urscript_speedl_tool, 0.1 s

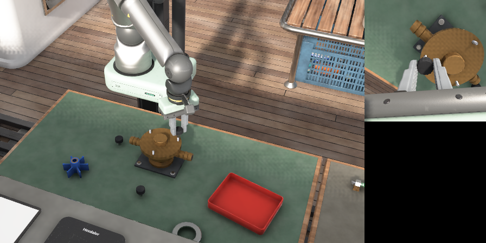R -1 948 1039, 0 100 0, -90 0 -43, 25. Camera 1081, 1 66 75, 100 -1 0

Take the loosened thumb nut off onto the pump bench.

speedl(in_tool([0.196, -0.013, 0.038, -0.01, -0.03, 0.63]), a=5)
rq_move(255)
